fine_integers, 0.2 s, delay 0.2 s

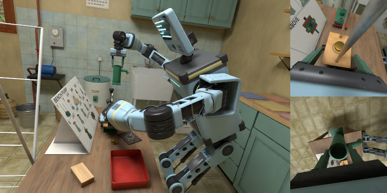R 501 -354 321, 0 0 -100, -100 0 0, 58. L 520 16 54, 0 -75 -66, -100 1 0, 100. Base. Camera 512 928 537, -18 -93 -32, -98 15 11
50087,-35408,32132,-22167,22227,-27,5778,51967,1598,5390,17122,-17275,7721,9987,0,0,0

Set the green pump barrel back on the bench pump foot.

50067,-35237,32556,-22173,22234,-15,4783,51940,3571,7024,17137,-17290,7707,9987,10,8,1
